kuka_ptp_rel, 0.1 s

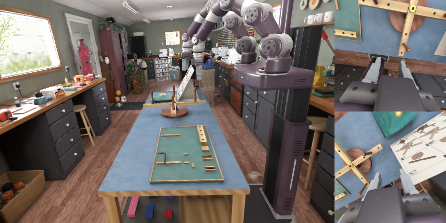R joints 35 30 6 99 3 37 -17, 430 -441 290, 12 -5 -99, -34 -94 0, 51. L joints -49 33 13 88 0 45 47, 353 -150 266, 1 -1 -100, -3 -100 1, 50. Torso joints 872. Base. Camera 466 1061 484, 8 -94 -34, -100 -6 -7

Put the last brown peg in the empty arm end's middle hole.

; hold
